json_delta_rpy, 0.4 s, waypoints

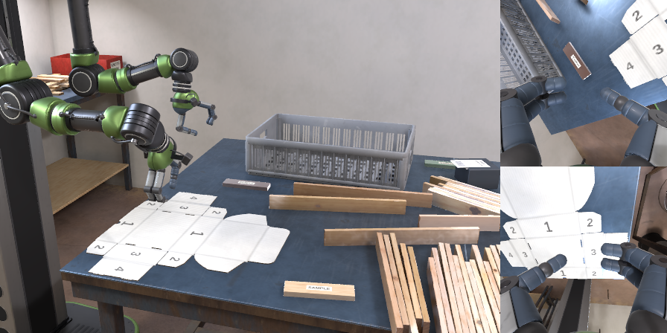R 583 -145 190, -1 14 -99, 5 -99 -14, 45, tips 0 -31 130, 12 31 130, -12 31 130. L 464 300 229, 42 27 -87, -55 -68 -48, 45, tips 0 31 130, 12 -31 131, -12 -31 131. Base. Camera 1251 -1221 717, -36 87 -34, 93 38 -1

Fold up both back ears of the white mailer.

{"right": {"position": {"x": 0.8, "y": 0.0, "z": -100.4}, "thumb": {"thumb_x": 0.0, "thumb_y": 0.3, "thumb_z": -0.4}, "index": {"index_x": 0.0, "index_y": -0.8, "index_z": 0.4}, "middle": {"middle_x": 0.0, "middle_y": -0.8, "middle_z": 0.4}}, "left": {"position": {"x": 0.5, "y": 0.1, "z": -100.6}, "grip": 0.36, "thumb": {"thumb_x": 0.0, "thumb_y": 0.0, "thumb_z": -0.5}, "index": {"index_x": 0.0, "index_y": -0.3, "index_z": 0.1}, "middle": {"middle_x": 0.0, "middle_y": -0.3, "middle_z": 0.1}}}
